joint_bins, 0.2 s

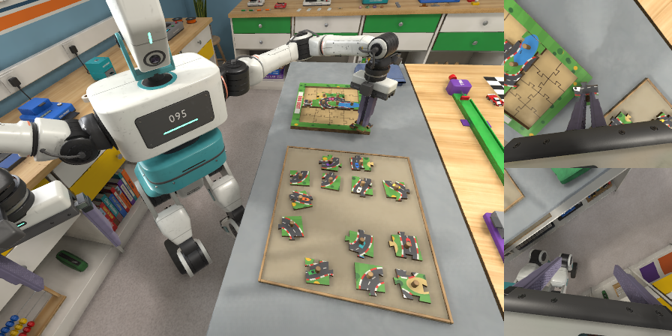R joints -7 126 28 116 130 -89 37, 341 -319 195, 0 0 -100, 0 -100 0, 128. L joints 85 97 -73 95 -89 102 92, 328 581 73, 1 1 -100, 100 6 1, 10. Torso joints 194. Base. Camera 726 -144 628, -60 36 -71, 58 81 -8

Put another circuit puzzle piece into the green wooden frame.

128 128 128 128 128 128 128 255 141 155 116 139 129 130 156 1 128 128 128 128
